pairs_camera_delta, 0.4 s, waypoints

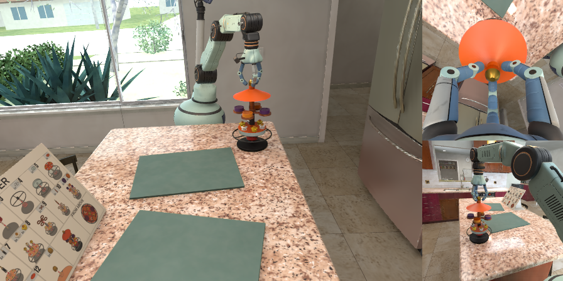R 181 -259 1393, 6 91 42, -15 -41 90, 36, tips 0 -26 146, 23 13 146, -22 13 146. Base. Camera 1590, -6 -91 -42

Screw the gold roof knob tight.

position x=+0 y=+0 z=+0 rotation rx=+0.5 ry=+8.0 rz=+3.7 grip=-12 thumb thumb_x=+0 thumb_y=+5 thumb_z=+0 index index_x=-5 index_y=-3 index_z=+0 middle middle_x=+5 middle_y=-3 middle_z=+0
